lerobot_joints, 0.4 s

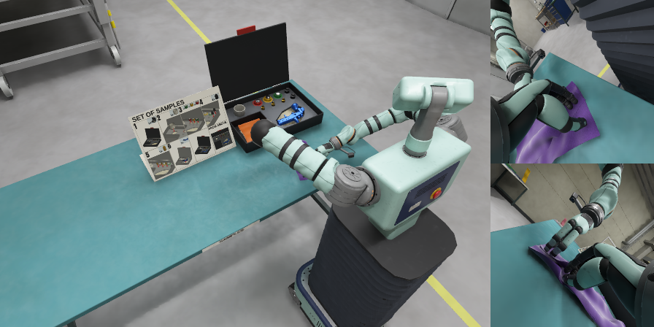R joints 57 47 -86 98 -10 12 62, 407 -2 15, 9 52 -85, 15 84 53, 2, tips 13 33 104, 18 48 106, 3 48 105. L joints 98 42 -123 108 -56 14 122, 364 60 16, 1 6 -100, 16 99 6, 29, tips 13 -19 105, 18 -61 106, 4 -60 105. Torso joints 286. Base. Camera -321 802 1180, 57 -34 -75, -52 -85 0
{"right_j1.pos": 57.3, "right_j2.pos": 47.5, "right_j3.pos": -85.5, "right_j4.pos": 98.5, "right_j5.pos": -10.2, "right_j6.pos": 12.2, "right_j7.pos": 62.0, "right_grip.pos": 2, "right_thumb_x.pos": 12.7, "right_thumb_y.pos": 33.4, "right_thumb_z.pos": 103.5, "right_index_x.pos": 17.7, "right_index_y.pos": 47.8, "right_index_z.pos": 105.7, "right_middle_x.pos": 3.4, "right_middle_y.pos": 47.8, "right_middle_z.pos": 105.5, "left_j1.pos": 97.8, "left_j2.pos": 42.3, "left_j3.pos": -123.3, "left_j4.pos": 108.0, "left_j5.pos": -56.2, "left_j6.pos": 14.1, "left_j7.pos": 121.6, "left_grip.pos": 36, "left_thumb_x.pos": 12.9, "left_thumb_y.pos": -19.1, "left_thumb_z.pos": 104.7, "left_index_x.pos": 18.5, "left_index_y.pos": -61.1, "left_index_z.pos": 105.8, "left_middle_x.pos": 3.5, "left_middle_y.pos": -59.8, "left_middle_z.pos": 105.1, "t1.pos": 286.4, "forward.pos": 0.0, "left.pos": 0.0, "turn_left.pos": 0.0}

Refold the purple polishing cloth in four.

{"right_j1.pos": 57.0, "right_j2.pos": 47.1, "right_j3.pos": -85.5, "right_j4.pos": 97.9, "right_j5.pos": -10.3, "right_j6.pos": 12.4, "right_j7.pos": 61.8, "right_grip.pos": 20, "right_thumb_x.pos": 12.7, "right_thumb_y.pos": 19.8, "right_thumb_z.pos": 106.6, "right_index_x.pos": 17.7, "right_index_y.pos": 47.7, "right_index_z.pos": 105.7, "right_middle_x.pos": 3.5, "right_middle_y.pos": 47.3, "right_middle_z.pos": 105.8, "left_j1.pos": 97.0, "left_j2.pos": 43.8, "left_j3.pos": -123.0, "left_j4.pos": 107.9, "left_j5.pos": -56.4, "left_j6.pos": 15.4, "left_j7.pos": 119.9, "left_grip.pos": 35, "left_thumb_x.pos": 13.1, "left_thumb_y.pos": -19.1, "left_thumb_z.pos": 104.8, "left_index_x.pos": 17.4, "left_index_y.pos": -60.6, "left_index_z.pos": 105.8, "left_middle_x.pos": 3.7, "left_middle_y.pos": -59.8, "left_middle_z.pos": 105.1, "t1.pos": 286.1, "forward.pos": -0.1, "left.pos": 0.0, "turn_left.pos": 0.0}
